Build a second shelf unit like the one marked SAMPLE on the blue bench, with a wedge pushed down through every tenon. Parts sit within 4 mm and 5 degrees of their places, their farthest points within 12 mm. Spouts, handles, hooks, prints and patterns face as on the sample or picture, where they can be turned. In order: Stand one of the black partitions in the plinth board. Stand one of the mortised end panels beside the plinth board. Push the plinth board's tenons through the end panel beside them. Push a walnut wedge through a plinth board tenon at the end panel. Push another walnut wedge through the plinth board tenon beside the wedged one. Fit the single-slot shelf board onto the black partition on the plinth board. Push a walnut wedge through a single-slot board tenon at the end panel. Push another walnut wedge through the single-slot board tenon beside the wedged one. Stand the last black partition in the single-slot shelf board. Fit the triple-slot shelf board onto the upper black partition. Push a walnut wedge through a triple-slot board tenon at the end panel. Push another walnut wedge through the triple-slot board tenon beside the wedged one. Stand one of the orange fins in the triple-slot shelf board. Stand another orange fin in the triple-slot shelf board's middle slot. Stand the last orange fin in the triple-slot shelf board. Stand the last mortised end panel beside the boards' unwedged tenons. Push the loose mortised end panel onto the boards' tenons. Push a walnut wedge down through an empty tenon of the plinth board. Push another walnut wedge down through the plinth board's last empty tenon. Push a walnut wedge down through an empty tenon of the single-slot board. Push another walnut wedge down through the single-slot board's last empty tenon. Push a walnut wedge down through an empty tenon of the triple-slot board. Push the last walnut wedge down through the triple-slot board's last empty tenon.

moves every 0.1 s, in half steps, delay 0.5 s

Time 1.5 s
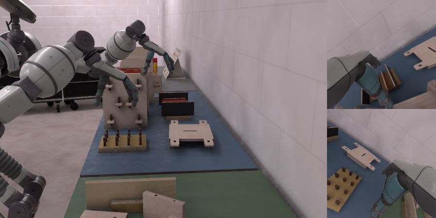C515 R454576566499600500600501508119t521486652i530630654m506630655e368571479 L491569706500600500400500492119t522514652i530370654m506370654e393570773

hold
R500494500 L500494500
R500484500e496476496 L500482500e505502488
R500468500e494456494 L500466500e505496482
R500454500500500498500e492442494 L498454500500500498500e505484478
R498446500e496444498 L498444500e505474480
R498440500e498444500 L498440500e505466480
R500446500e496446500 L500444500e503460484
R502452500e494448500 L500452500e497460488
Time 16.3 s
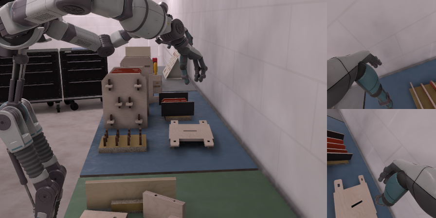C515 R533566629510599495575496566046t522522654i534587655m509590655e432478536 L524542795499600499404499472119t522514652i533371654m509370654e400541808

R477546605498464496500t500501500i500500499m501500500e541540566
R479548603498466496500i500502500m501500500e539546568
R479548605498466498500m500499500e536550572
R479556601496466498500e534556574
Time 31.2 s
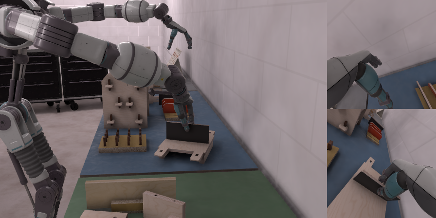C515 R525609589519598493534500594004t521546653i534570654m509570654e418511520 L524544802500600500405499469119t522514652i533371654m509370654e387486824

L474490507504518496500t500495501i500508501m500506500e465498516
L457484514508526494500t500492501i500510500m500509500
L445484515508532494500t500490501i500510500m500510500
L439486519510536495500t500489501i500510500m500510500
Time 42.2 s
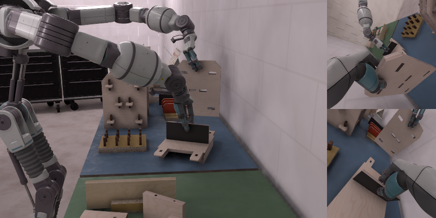C515 R525609589519598493534500594004t522546653i533570654m510570654e418510520 L544559676548587487525501597019t522461653i534421654m508422655e438490775

L485504437e512498463
L486510455e509502474
L490514469e507506482
L489516473498502498500e507506486
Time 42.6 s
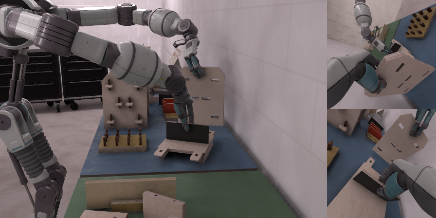C515 R525609589519598493534500594004t522546653i533570654m510570654e418510520 L544564653547587486528500596019t522461653i534421654m508422655e445493759

L489514475e507506486
L491514480e505506486
L495504488500500500500e503502490
Le502498496
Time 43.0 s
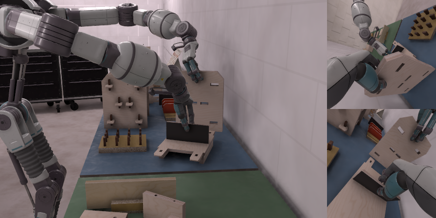C515 R525609589519598493534500594004t522546653i534570654m509570654e418510520 L541566641547587485530500596019t522461653i534421654m508422655e448493750

Lt498479493m500511495
hold
hold
hold
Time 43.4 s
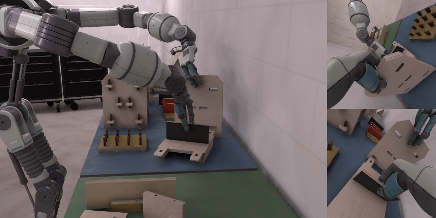C515 R525609589519598493534500594004t522546653i534570654m509570654e418510520 L540570636548587484530500595019t522461653i534421654m508422655e449495747

hold
L494496496500502500500
L492498492500504500500
L493500490500506500500
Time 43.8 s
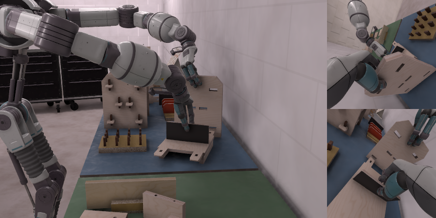C515 R525609589519598493534500594004t522546653i534570654m509570654e418510520 L540571636547587484530500595019t522461653i534421654m509422655e449495746

L495500490
L498502494
L500504500498502502500
L502506504
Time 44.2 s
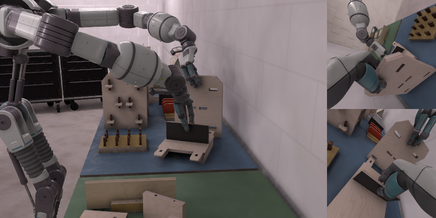C515 R525609589519598493534500594004t522546653i534570654m509570654e418510520 L539571635547587484532500595019t522461653i534421654m509421655e449496746

L502506504498500502500
hold
L500498502
Le502496496
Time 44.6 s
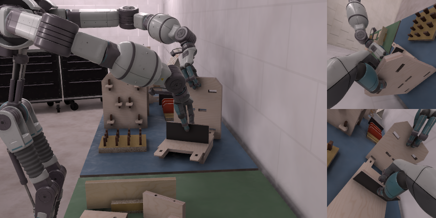C515 R525609589519598493534500594004t522546653i534570654m509570654e418510520 L539572634547587483533501594019t522461653i534421654m509421654e450497745

hold
hold
L498494500
hold
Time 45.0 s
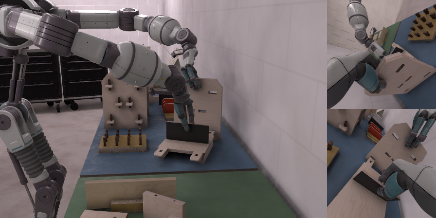C515 R525609589519598493534500594004t522546653i534570654m509570654e418510520 L539573635546587482534502594019t522461653i534421654m509421654e450500745

hold
L500494500
L498494500
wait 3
Lt500480494i498510497
L500500500t500490498i499505499m500506498
Lt500500499i501500500m500500501
Lt500500499i500499500m500499500
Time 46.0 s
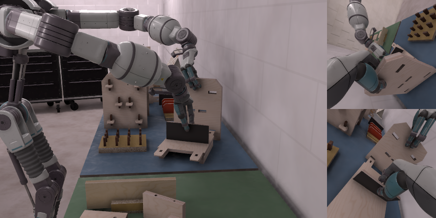C515 R525609589519598493534500594004t522546653i534570654m509570654e418510520 L539573635545587482534502594019t521461653i534422654m509421654e450499746

Lt500500499i500499500
Li500499500m500499499
Lt500501500i500498500m500498500
Lt500505500i500495500m500494500
Lt500510500i500492500m500492500
Lt500511500i500493500m500493500
Lt500506500
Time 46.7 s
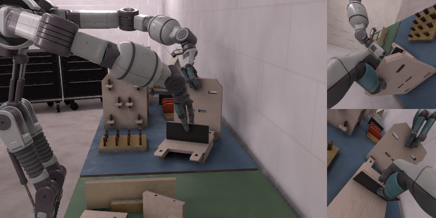C515 R525609589519598493534500594004t522546653i534570654m509570654e418510520 L539573635546587482534502594023t522464653i534420655m509420655e449500745

Lt500501500
hold
L502492500
L502482500
L504460498
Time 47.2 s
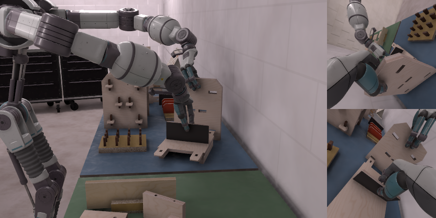C515 R525609589519598493534500594004t522546653i534570654m509570654e418510520 L539573635546587482534502594040t521472653i534413655m509412655e449500745

L502436498i499501500m500501500e498460502
L500418504500498502500t500497501i499504500m500504500e496446508
L499412512498494506500t500496501i500505500m500506500e493444514
L501424526495484512500t500496500i500505500m500506500
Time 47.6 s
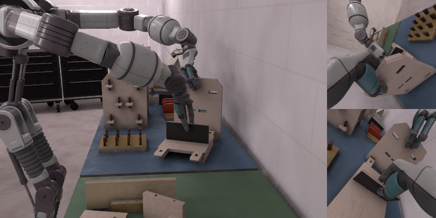C515 R525609589519598493534500594004t522546653i534570654m509570654e418510520 L539573635546587482534502594042t521474653i534411655m509411655e449500745

L504438540491476518500t500494500i500505500m500506500
L503458550491470522500t500495500i500505500m500506500
L504474548489468523500t500495500i500505500m500506500
L504486544489468521500t500495500i500505500m500506500e486478533
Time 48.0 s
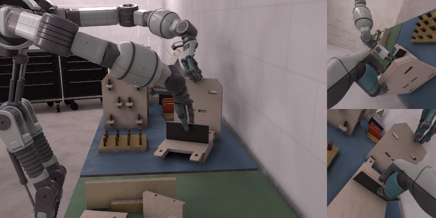C515 R525609589519598493534500594004t522546653i534570654m509570654e418510520 L539561635546587482533502594040t521473653i533412655m509412655e449492746

L504500538489468521500t500495500i500505500m500506500e486484529
L504516534491470522500t500495500i500505500m500506500e489490523
L504528532489470523500t500495500i500505500m500506500e491500522
L506544532489468523500t500495500i500506500m500506500
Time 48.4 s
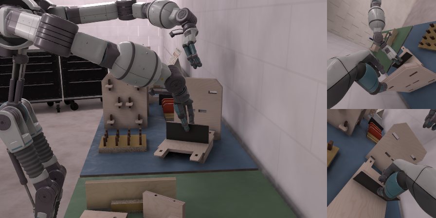C515 R525609589519598493534500594004t522546653i534570654m509570654e418510520 L539549642538591484518510598027t522467654i534419655m509420655e447485752

L507556528489468521500t500495500i500506500m500506500
L505572522491468522500t499494500i500506500
L505582518491468522500t499494500i500505500e501544510
L505592514491468522500t500494500e504550506
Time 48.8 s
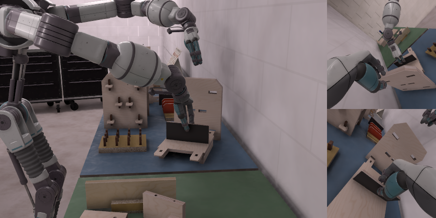C515 R525609589519598493534500594004t522546653i534570654m509570654e418510520 L539548650527595484494518598014t522461654i534425655m509427655e444481758

L505600512489468521500t500496499i500503499m500502499e504550500
L508600508489468521500t501492497i499505498m499504498e507542490
Rm499489495 L508596506489468521500t501489496i499506498m499505497e505548490
L506594500491468522500t502482493i498508496m499508495e507554486
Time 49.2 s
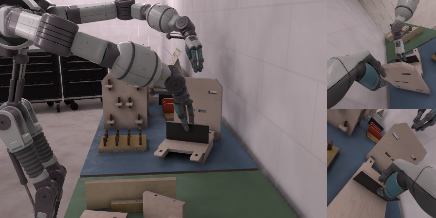C515 R525609589519598493534500594004t522546653i534570654m509570654e418510520 L540559656515597482469522593001t522455654i534432655m509435655e443485762

L506592498491468520500t501490497i499505499m500505498e507548482
L506584494491468520500t500498500i499500500m500501500e509536474
L508580492491468522500t500499500e507538472
L509574486489468521500t500500499i500499500m499500500
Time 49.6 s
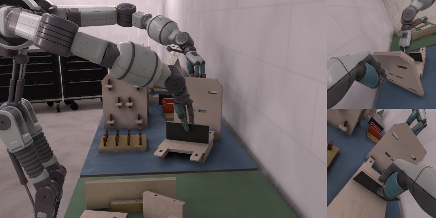C515 R525609589519598493534500594004t522546653i534570654m509570654e418510520 L541579658504597477446521581000t521450653i534436654m509436655e444495761

L507572482489468521500
L507564480491468520500t501498499i500501499e508530464
L507560476491470520500m500501499e508528458
L505560474493474518500e508532458
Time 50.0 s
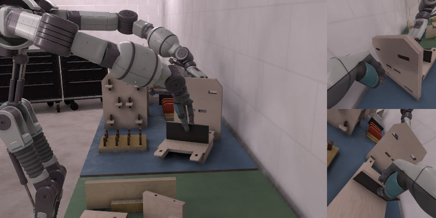C515 R525609589519598493534500594004t522546653i534570654m510570654e418510520 L542597658495595470426516566000t521448653i534437655m509437654e446504758

L501556472495480512500e506534462
L495554472498488506500e504534468
L493542472e501526472
L493530478e503514476
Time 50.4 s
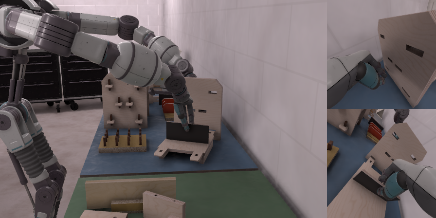C515 R525609589519598493534500594004t522546653i534570654m510570654e418510520 L543611655487591461412507547000t521450652i534436654m508436654e447512751

L493516478500500500500
L495504484
hold
hold
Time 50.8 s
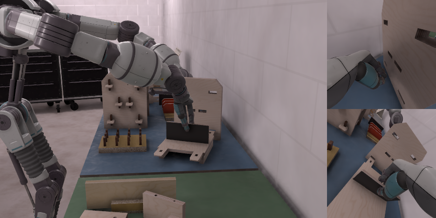C515 R525609589519598493534500594004t522546653i534570654m510570654e418510520 L543622649484588455406500533000t522449652i534436654m508436654e448520744

hold
R498502508
R495502516500498500500
R499502524
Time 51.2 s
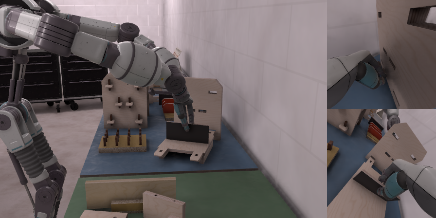C515 R525609589519598493534500594004t522546653i534570654m510570654e418510520 L541626644484588455406500533000t522449652i534436654m508436654e449522740

R502502530
R506502532
R510502537
R512502537
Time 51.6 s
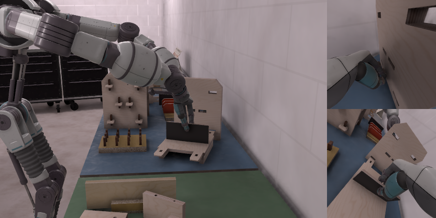C515 R525609589519598493534500594004t522546653i534570654m510570654e418510520 L541626644485588455406500533000t522449652i534436654m508436654e449521740

R512502537
R512502539e523496521 Li500501500
R512502539
R514502539
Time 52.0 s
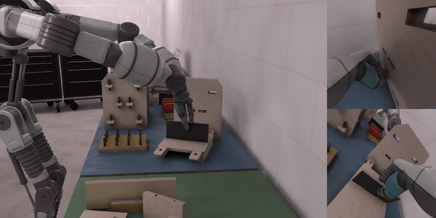C515 R525609594519598493533500594004t522546653i534570654m510570654e420510522 L541626644485588455406500533000t522449652i534436654m508436654e449521740

R512502537
R512502539
R512502543
R512504545t502525492i498495498m499494497
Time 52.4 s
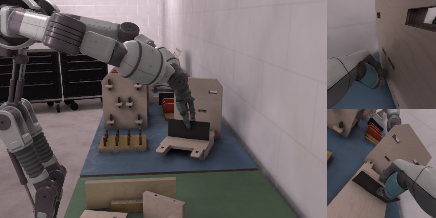C515 R528609600519598493533501594004t522545653i534569654m509569654e424510525 L541626645485588455405500533000t521449653i533437654m508436654e449521740

R512504543 Lt500497499
R512504545t503527491e523500525 L497502488t500497499i501498501
R512504539e521498523
R508504532 Lt501497499
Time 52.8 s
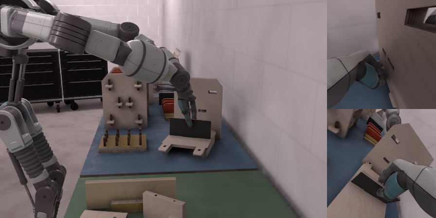C515 R530609605519598492533501594004t521541654i533565653m509566653e427509528 L542626645485588456405500532000t521450653i533438653m508437654e449521740

hold
hold
Lt500497499i502496501
hold
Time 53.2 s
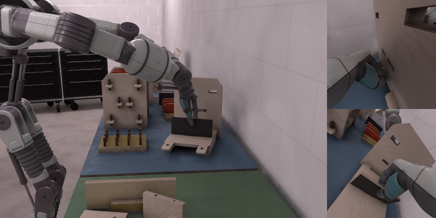C515 R531609610519598492533501594004t519539654i532563652m509565652e430509532 L542626646485588456405500532000t520451653i532439653m508437654e448521741

Ri500497499 Lt500498499
hold
hold
R498502498
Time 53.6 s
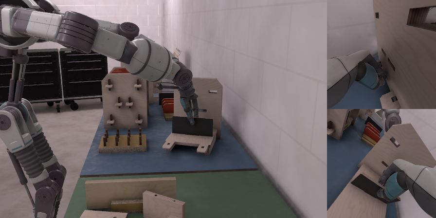C515 R532609612519598492533501594004t519540654i532564652m509565652e432509533 L542626646485588456405500533000t520451653i533439653m508437654e448521740

R497502490500500500500 L497498490
R497502486 L502484508
R497502488t503518495m499495498 L509464526
R497502490t501505499i500498499m500497499 L512436541
